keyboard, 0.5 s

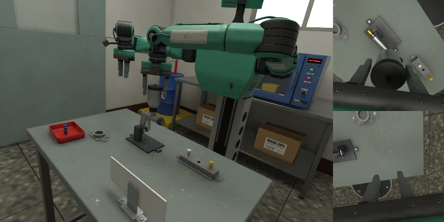R -197 178 971, 0 100 -1, -73 0 68, 36. L -27 196 749, 0 100 0, 99 0 -10, 69. Base. Camera 436, 3 34 94, 99 -10 0

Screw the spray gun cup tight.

L> s1 q59
